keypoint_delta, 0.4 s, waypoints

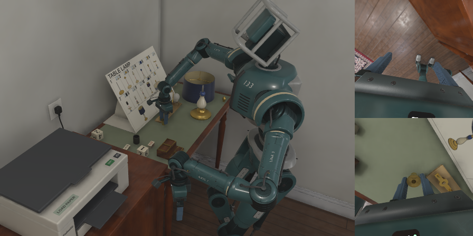R -35 1112 1725, 0 100 0, -56 0 83, 33. L 37 1005 974, 0 100 -1, -13 1 99, 110. Base. Camera 1885, 2 54 84, 100 -4 0

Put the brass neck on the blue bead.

R568373551498500504504500497 L500500500 B500500500
